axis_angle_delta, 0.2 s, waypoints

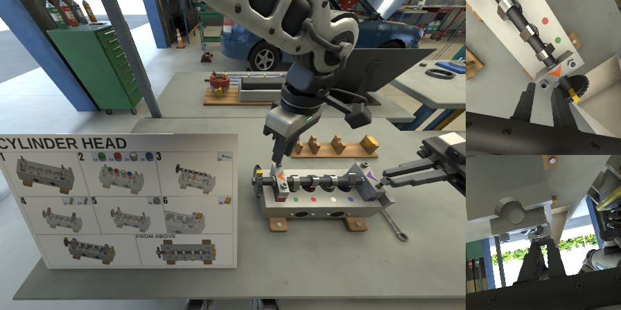R 302 -331 166, 0 88 -47, -100 1 0, 12. L 361 -112 174, 0 0 -100, -64 77 0, 26. Base. Head 0 47. Camera 120 0 430, 68 0 -73, 0 -100 0

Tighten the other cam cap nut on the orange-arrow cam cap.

right position: 0.0 -0.1 -0.5; rotation: -0.68 0.12 -0.72 0.7; gripper: 0.0
left position: -0.1 0.1 -1.0; rotation: -0.98 -0.18 -0.12 0.2
base: 0.1 0.0 0.0
